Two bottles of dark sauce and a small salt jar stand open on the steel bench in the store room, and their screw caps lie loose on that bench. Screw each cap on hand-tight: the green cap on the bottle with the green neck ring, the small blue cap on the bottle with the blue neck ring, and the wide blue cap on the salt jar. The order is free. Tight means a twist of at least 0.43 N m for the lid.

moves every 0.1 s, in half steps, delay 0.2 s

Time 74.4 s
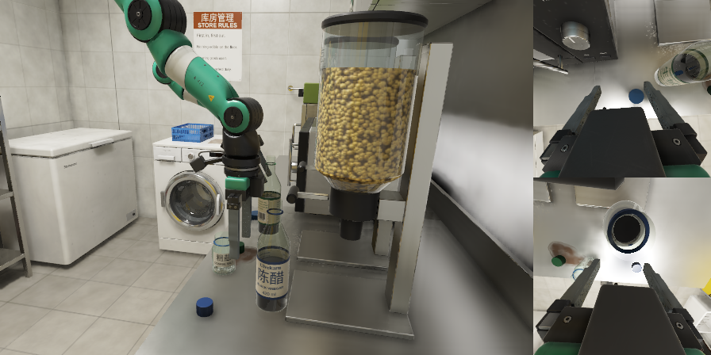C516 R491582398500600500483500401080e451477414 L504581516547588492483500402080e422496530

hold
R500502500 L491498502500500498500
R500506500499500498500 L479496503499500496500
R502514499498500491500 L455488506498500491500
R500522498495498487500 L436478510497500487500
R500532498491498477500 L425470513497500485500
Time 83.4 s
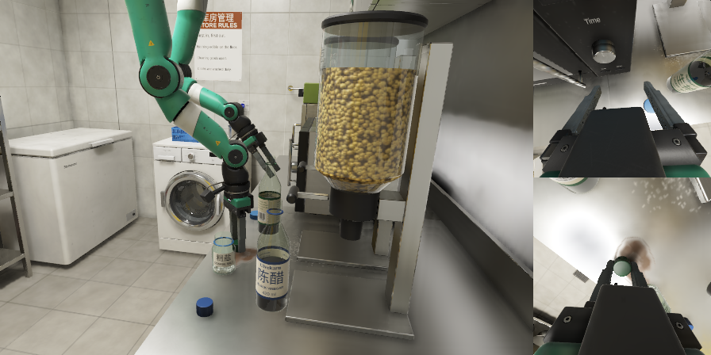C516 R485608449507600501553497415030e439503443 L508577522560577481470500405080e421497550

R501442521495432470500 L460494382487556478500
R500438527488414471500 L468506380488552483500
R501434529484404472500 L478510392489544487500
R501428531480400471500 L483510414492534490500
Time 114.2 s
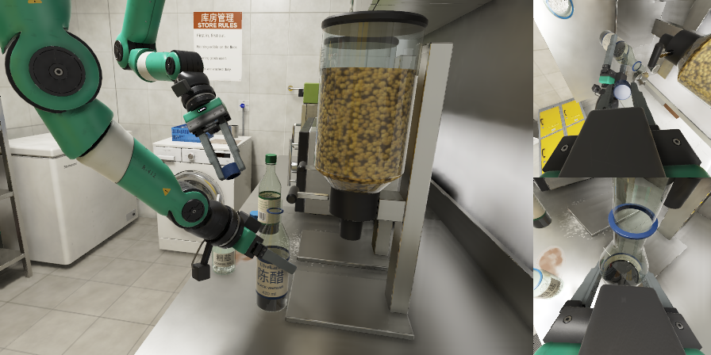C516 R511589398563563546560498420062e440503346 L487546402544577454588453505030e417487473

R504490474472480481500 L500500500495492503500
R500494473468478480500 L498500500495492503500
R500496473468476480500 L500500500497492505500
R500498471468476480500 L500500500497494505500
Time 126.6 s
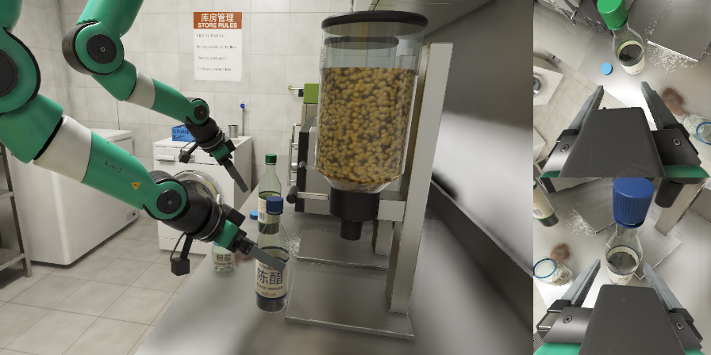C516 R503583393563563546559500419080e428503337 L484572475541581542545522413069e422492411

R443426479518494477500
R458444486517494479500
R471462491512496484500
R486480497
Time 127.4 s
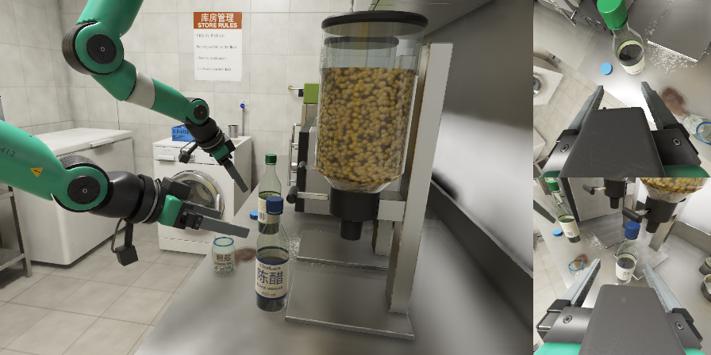C516 R488564385570544557563500422080e409496322 L484572475541581542545522413069e422492411

hold
B499504500
B495513500
B490527499
B485540498
B481550498
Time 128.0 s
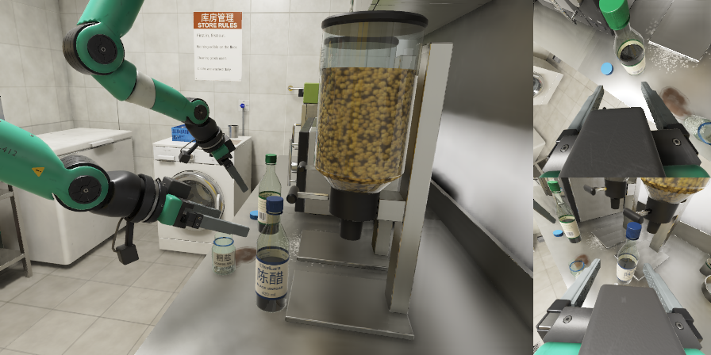C516 R487564389570544557563500422080e408496327 L484573478541581542545522413069e420492417

B478555499
B478556499
B480552498
B483545498
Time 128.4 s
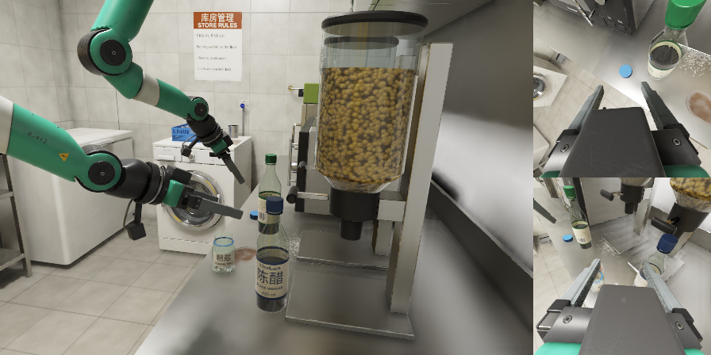C516 R482564412570544556563500422080e403496351 L479572501541581542545522413069e416492441

B487535499
B491522499
B496509500
hold
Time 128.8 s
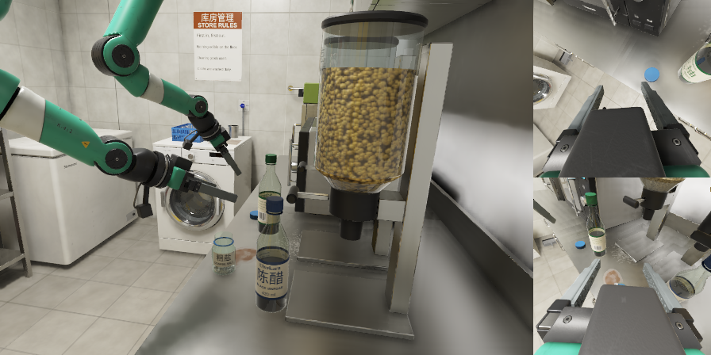C516 R479564431570544556562500422080e399496368 L476572520542581542544522413069e413492457

hold
hold
hold
R500500500 L502502500
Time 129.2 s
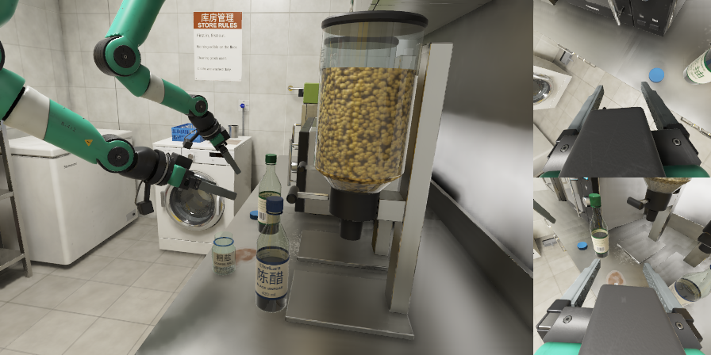C516 R479564431570544556562500422080e399496368 L476572520542581541544522413069e412492458

L509512496500506500500
L519524490500512500500
L536546478500524500500
L551566467500532500500
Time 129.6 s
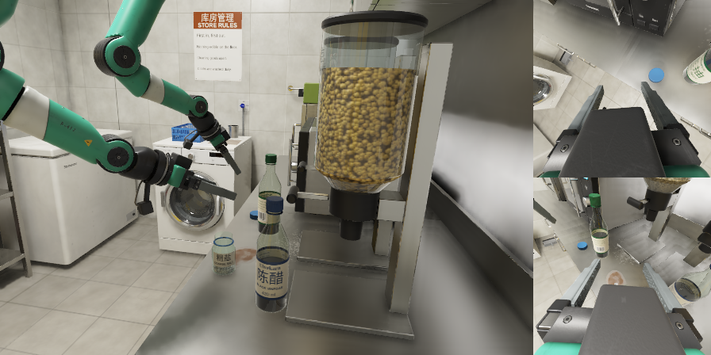C516 R478564431570544556562500422080e399496368 L477574520542581541542522412069e413492459

L562578453500540500500
L564578445500544500500
L551564446498538500500
L537546457498528500500
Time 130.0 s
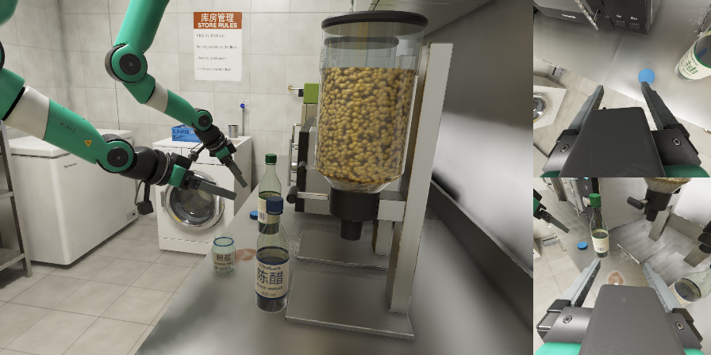C516 R478564431570544556562500422080e399496368 L486586514550581531523522405069e416497472

L519526472498516500500
L509510486
hold
hold
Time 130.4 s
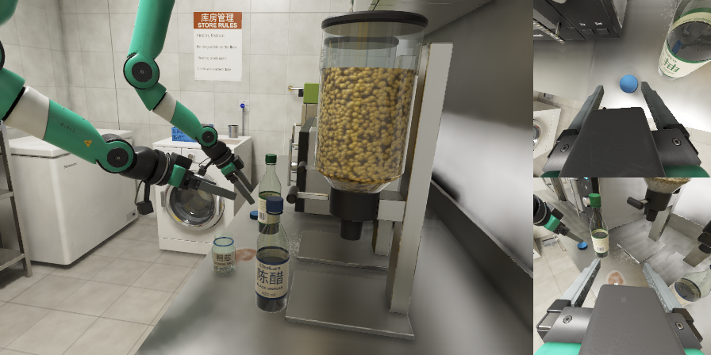C516 R478564431570544556562500422080e399496368 L492594507555581523508522403069e419499477

hold
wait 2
L502510500499500506500
L505520503495500513500
L509534504490500524500
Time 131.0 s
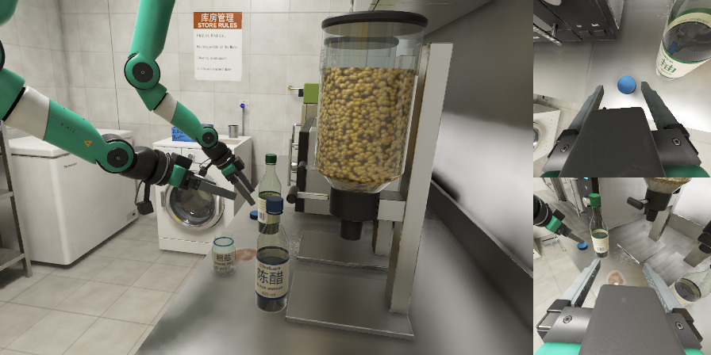C516 R478564431570544556562500422080e399496368 L492594507555581522507522403069e420500478

L511544505486500534500
L511548505484500543500
L511544505480500549500
L509536504480502549500
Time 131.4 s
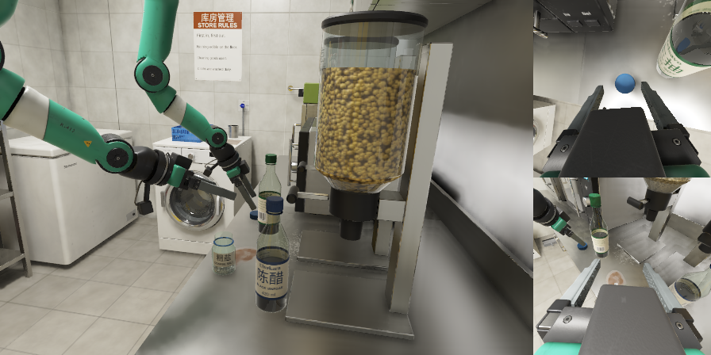C516 R478564431570544556562500422080e399496368 L494601507541590516504516401069e431502482

L508530502481502545500
L504526501485500538500
L502522500489500528500
L500518500491500521500
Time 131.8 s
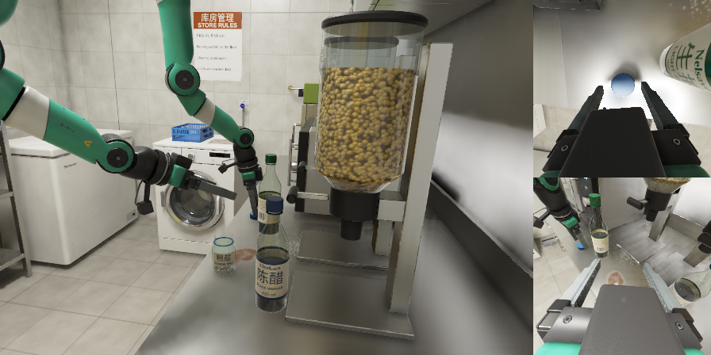C516 R478564431570544556562500422080e399496368 L496608508513599505500505400069e451502490

L500512500495500513500
hold
L500502500499500504460
L498500500500500502460
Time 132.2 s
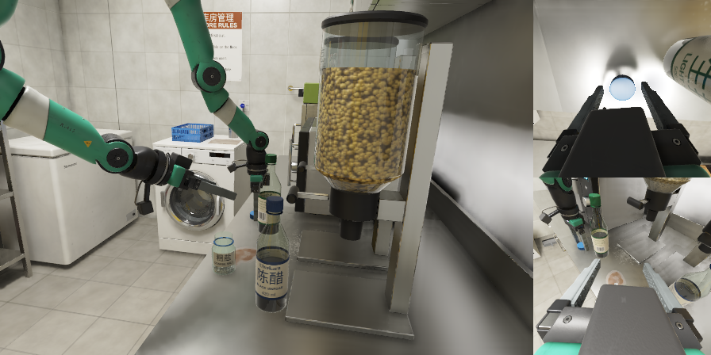C516 R479564431570544556562500422080e399496368 L496611508501600500500500400069e462500495

L500500500500500500460
L500500500500500500460
L500500500500500500460
L500500500500500500490
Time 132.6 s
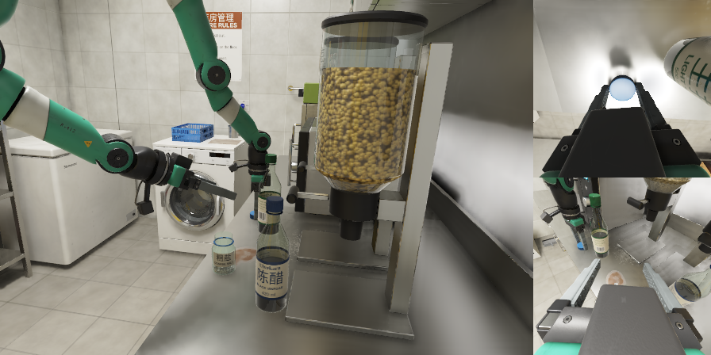C516 R478564431570544556562500422080e399496368 L496611508500600500500500400046e463499495

L500500500500500500490
L500500500500500500490
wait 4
L500498500500500498500
R500500502 L500496500501500496500
L500492500504500491500
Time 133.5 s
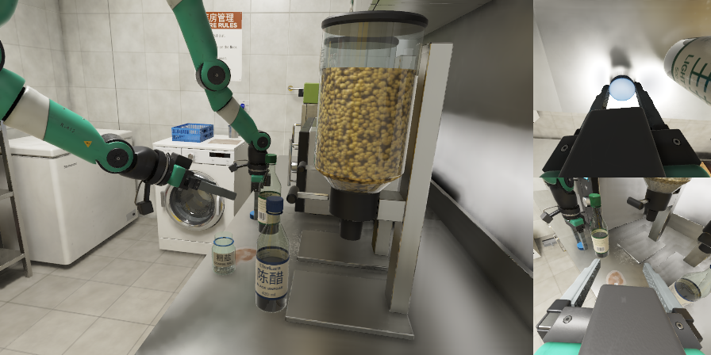C516 R478564431570544556562500422080e399496368 L496611508500600500500500400046e462500495

L498486500506500485500
L496480499510500474500
L494474499514500464500
L493468496519500455500
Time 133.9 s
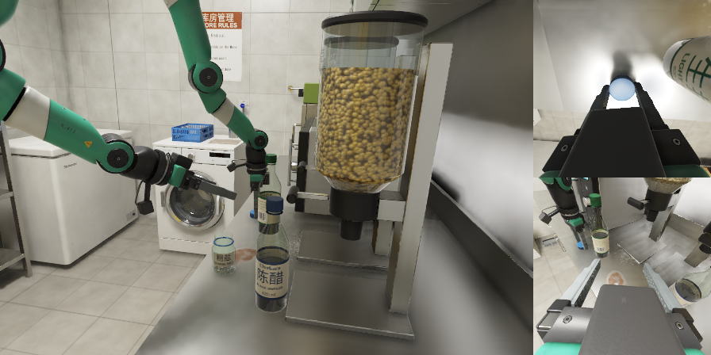C516 R478564431570544556562500422080e400496368 L496609508507600503500503400046e451502490

L491458496520498447500
L487442495517488444500
L481426494508476446500
L478412491492460453500
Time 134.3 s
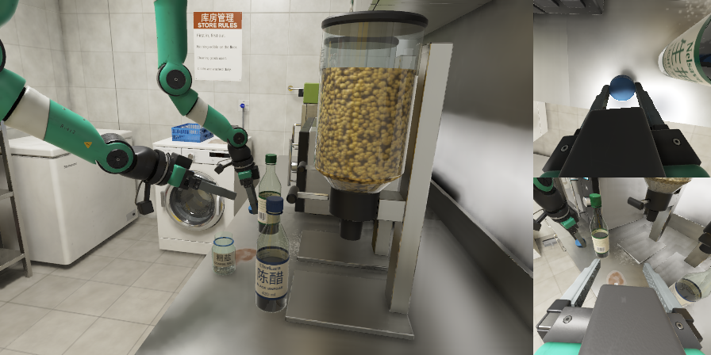C516 R478564431570544556562500422080e400496368 L494602507534593514503513401046e430502481

L476406488478444462500
L479404483462434469500
L484406472452434475500
L495412450449450480500
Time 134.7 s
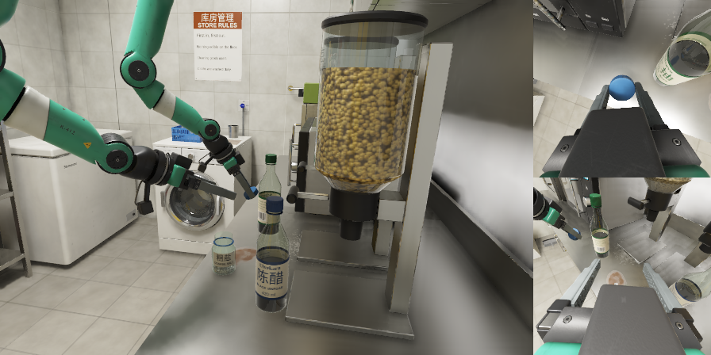C516 R478564431570544556562500422080e400496367 L490586506553582521533503406046e411496474

L505422425450468486500
L509436397453492491500
L506446376454510495500
L495452363457520500500
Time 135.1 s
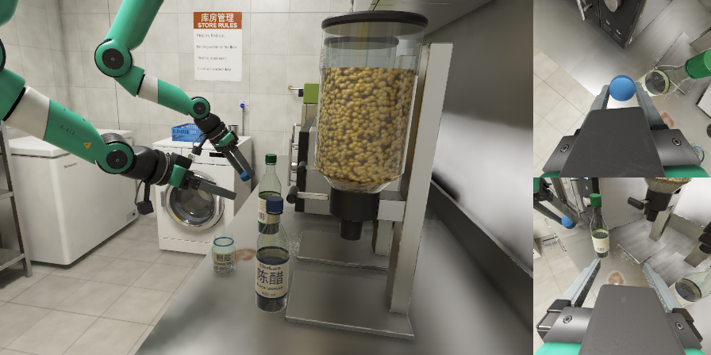C516 R478564431570544556562500422080e400496367 L489570496557581512557471423046e400491479

L482456364458522505500
L472462383465522508500
L469470404471518510500
L474480434480512508500
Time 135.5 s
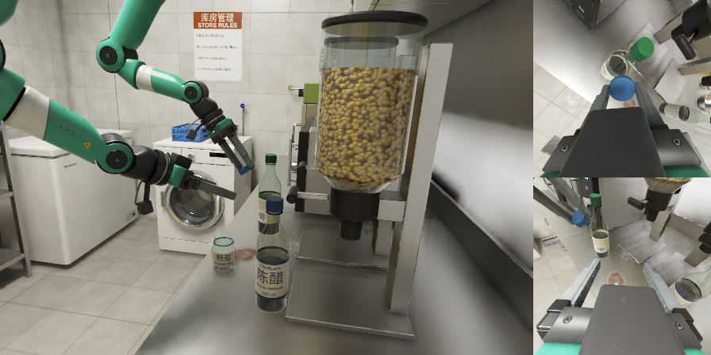C516 R478564432570544556562500422080e400496367 L489562476557581488551454427046e398489495

L480488461487508505500
L488496481
hold
hold
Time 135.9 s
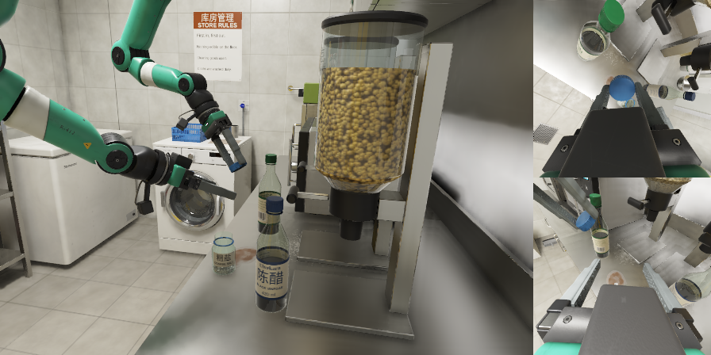C516 R478564431570544556562500422080e400496367 L484557462551581471547445430046e401488508

hold
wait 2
B498495500
B493484500
B487471500
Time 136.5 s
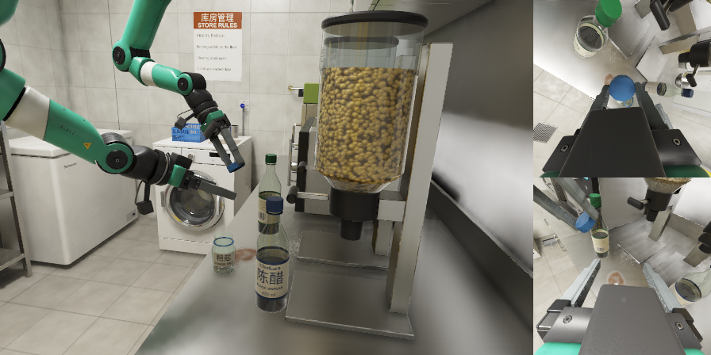C516 R478564431570544556562500422080e399496367 L483558462551581470546445430046e401488508

L499500498 B484464501
B486468501
B491481500
hold
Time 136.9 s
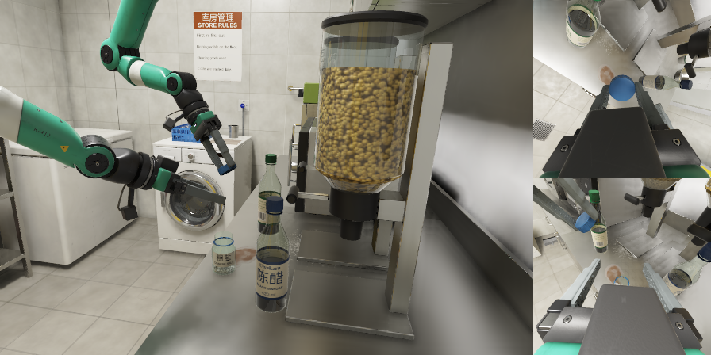C516 R472564422570544556562500422080e394496358 L477558453551581470546445431046e395488499

hold
hold
hold
hold
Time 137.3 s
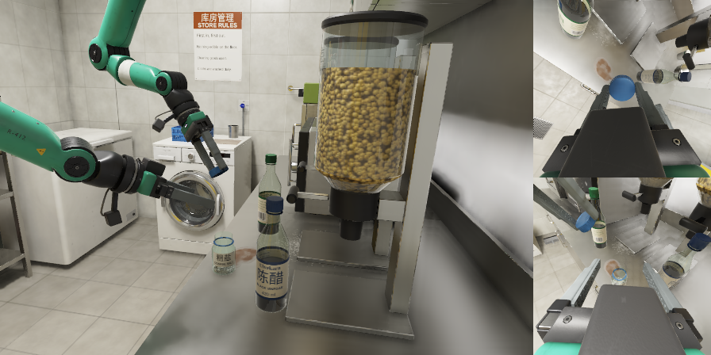C516 R469564418570544556562500422080e391496354 L474557448551581470546445430046e392488494

hold
R500506500 L500506500
R500518500e500518500 L500518500e500518500
R500536500e500536500 L500536500e500536500
R500552500e502550500 L500552500e500550500
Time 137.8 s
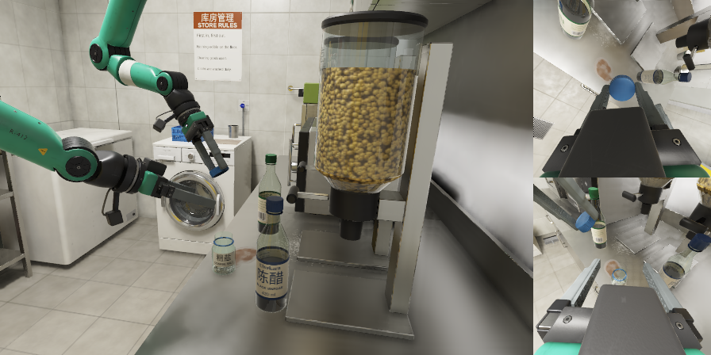C516 R469565418570544556562500422080e391497354 L474558448551581470546445430046e392489494

R500558500e505552503 L500558500e502552499
R500554500e503550503 L500554500e502550499
R500550500e502548500 L500550500e500548500
R500546500e500548500 L500546500e500548500
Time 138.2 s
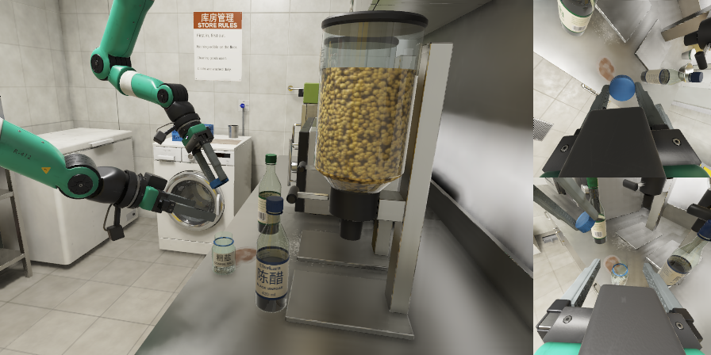C516 R469574418570544556562500422080e392506354 L474568448551581470546445430046e392498494

R500540500e495546497 L500538500e498546501
R500524500e493532496 L500522500e498534501
hold
hold
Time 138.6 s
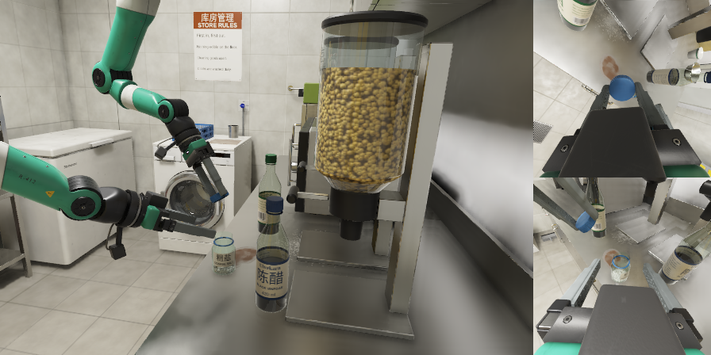C516 R469582418570544556562500422080e391513354 L474575448551581470546445430046e392505494

hold
L500502500
hold
hold
hold
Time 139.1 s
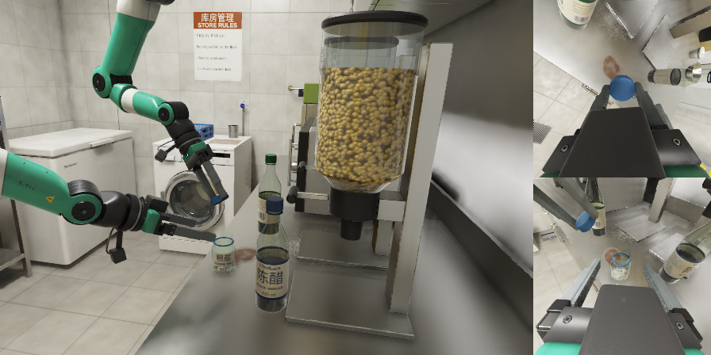C516 R469583418570544556562500422080e391515354 L474576448551581470546445430046e392507494

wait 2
R505506503
R510514509
R521528517
R530540523
R538552531
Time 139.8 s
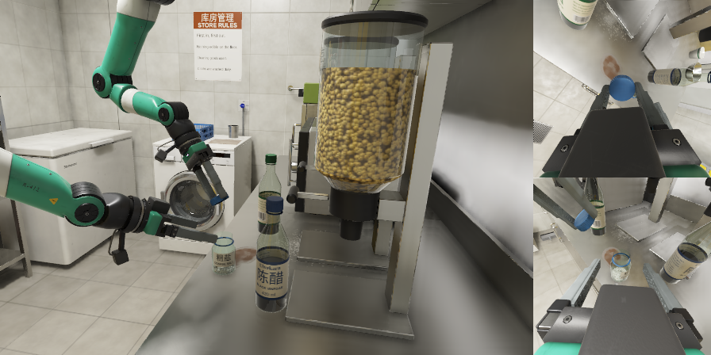C516 R470585419570544556562500422080e392516355 L474576448551581470546445430046e392507494

R543558535500498500500
R543560535
R540556532
R531546526
